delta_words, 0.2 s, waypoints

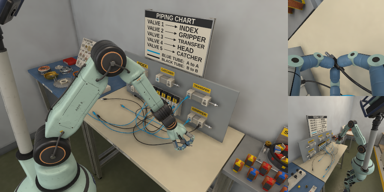R 217 713 637, 56 83 -3, -80 54 26, 10, tips 0 -12 131, 12 4 132, -12 5 132. Base. Camera 799, 0 55 84, 100 0 0

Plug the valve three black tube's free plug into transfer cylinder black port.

R right 7 up 33 away 16 tipaway 3 ccw 9 tipright 1 close 10t500500500i494499496m505500497 B500500500
